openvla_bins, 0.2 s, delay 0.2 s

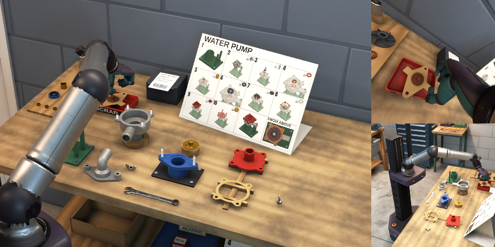R -232 -113 2155, -2 83 56, 55 -46 70, 20, tips 17 22 106, 17 71 108, 6 43 74, -10 41 66, -21 39 59. Base. Camera 1187, 2 -83 -56

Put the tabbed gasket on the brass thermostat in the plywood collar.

131 130 126 128 140 134 50 128 130 128 128 129 128 128 128 128 128 128 128 128 128 128 128 128 128
